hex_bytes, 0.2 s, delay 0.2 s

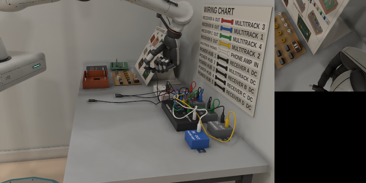R 46 302 1137, -74 65 -18, 45 68 58, 0, tips 25 53 154, 26 79 157, 9 64 89, -14 61 80, -31 60 72. Base. Camera 422, 0 34 94, 100 0 0

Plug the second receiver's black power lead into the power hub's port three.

79181F7B27DE614A3FFF4800800800800800800800800800800800800800800800800800800
